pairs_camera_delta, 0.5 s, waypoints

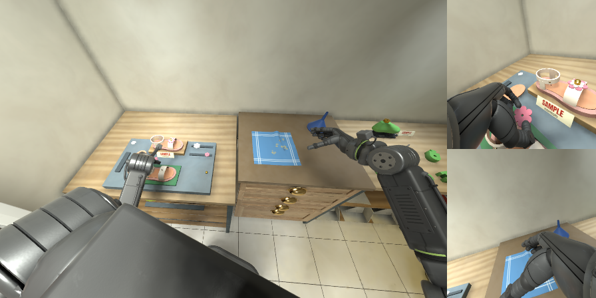R 313 -38 526, -75 6 65, 46 -66 59, 81, tips 13 -10 103, 18 89 104, 3 90 105, -11 90 102, -24 88 86. L -322 51 695, 19 26 95, 89 35 -28, 17, tips 14 -19 91, 14 -58 92, 5 -38 53, -8 -36 47, -19 -35 43. Base. Camera 666, 0 -63 -78

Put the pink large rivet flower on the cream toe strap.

R: rotation rx=+0.1 ry=+0.1 rz=+0.0 | L: position x=+42 y=+38 z=-20 rotation rx=-0.4 ry=+4.6 rz=+5.6 grip=-15 thumb thumb_x=+0 thumb_y=-9 thumb_z=-3 index index_x=+1 index_y=+10 index_z=-4 middle middle_x=+0 middle_y=+0 middle_z=+0 ring ring_x=+0 ring_y=+0 ring_z=+0 little little_x=+0 little_y=+0 little_z=+0 | base forward=+0 left=+0 turn_left=+0.0
